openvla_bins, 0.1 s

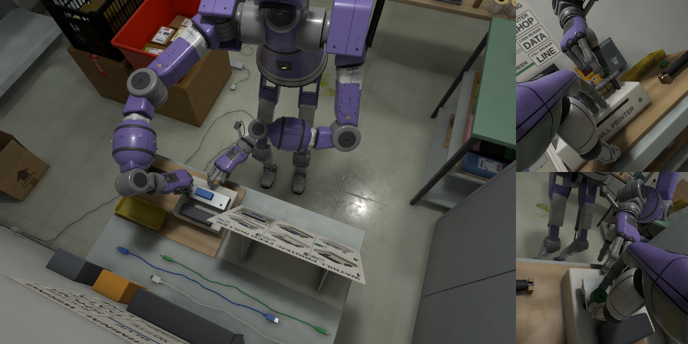R -243 57 1086, 7 46 88, 85 -49 19, 11, tips 16 30 124, 15 66 125, 6 45 63, -10 43 56. L -135 26 1156, -30 73 61, 62 -34 71, 60, tips 15 -9 124, 24 -85 126, 6 -84 125, -10 -40 66. Base. Camera 1086, -6 -45 -89

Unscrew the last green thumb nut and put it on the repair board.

128 128 128 128 128 127 0 128 128 128 128 128 128 128 128 128 128 128 128 128 128 128 128 128 128 121 128 128 128 128 128 128 128 128 128 128 128 128 128 128 128
